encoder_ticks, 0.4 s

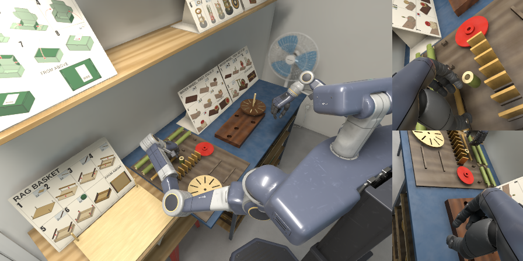R joints 63 78 -68 81 106 -90 -56, 483 -283 222, 0 0 -100, 26 97 0, 5, tips 15 32 125, 16 61 125, 6 44 74, -10 40 66, -22 39 60. L joints 44 65 -59 51 84 -78 -64, 605 296 88, 0 1 -100, -49 87 1, 42, tips 15 -18 124, 21 -75 126, 4 -75 125, -13 -76 122, -27 -78 109. Torso joints 624. Base. Camera -142 536 990, 66 -34 -67, -48 -88 -2
2768,2936,1277,2975,3255,1027,1408,5,15,32,125,16,61,125,6,44,74,-10,40,66,-22,39,60,2545,2785,1377,2626,3001,1157,1315,42,15,-18,124,21,-75,126,4,-75,125,-13,-76,122,-27,-78,109,624,0,0,2048

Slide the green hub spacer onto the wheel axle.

2768,2936,1277,2975,3255,1027,1408,6,14,32,125,15,61,125,6,44,75,-10,41,66,-21,39,60,2503,2771,1378,2656,2980,1183,1368,42,15,-19,124,21,-75,126,4,-75,126,-13,-76,121,-27,-78,109,624,0,0,2048
